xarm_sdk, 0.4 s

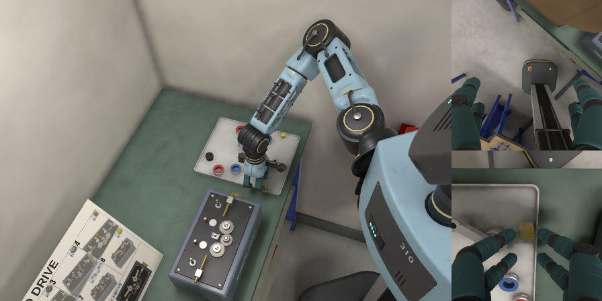R 265 -412 887, -1 0 -100, 58 81 -1, 26, tips 19 -21 131, 19 21 131, -19 21 131, -19 -21 131. L 379 162 1217, 0 0 -100, 0 -100 0, 112, tips 19 66 131, 19 -66 131, -19 -66 131, -19 66 131. Base. Camera 419 207 1978, -7 -57 -82, -96 25 -10
right.set_servo_cartesian([265.4, -412.3, 887.3, -179.7, -0.6, 144.3])
right.set_gripper_position(197)
right.move_thumb(18.5, -21.3, 130.9)
right.move_index(18.6, 20.8, 130.8)
right.move_middle(-18.6, 21.1, 131.3)
right.move_ring(-18.6, -21.1, 131.2)
left.set_servo_cartesian([378.7, 161.6, 1217.3, 180.0, 0.0, 0.1])
left.set_gripper_position(850)
left.move_thumb(18.6, 66.1, 131.0)
left.move_index(18.6, -66.1, 131.0)
left.move_middle(-18.6, -66.1, 131.0)
left.move_ring(-18.6, 66.2, 131.0)
base.move(0.0, 0.0, 0.0)

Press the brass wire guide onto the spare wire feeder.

right.set_servo_cartesian([265.7, -412.0, 881.5, -179.7, -0.5, 144.4])
right.set_gripper_position(198)
right.move_thumb(18.5, -20.8, 131.7)
right.move_index(18.6, 20.6, 131.6)
right.move_middle(-18.6, 21.5, 131.2)
right.move_ring(-18.6, -21.5, 131.1)
left.set_servo_cartesian([378.5, 161.7, 1217.3, 179.9, 0.0, 0.1])
base.move(0.1, 0.0, 0.0)
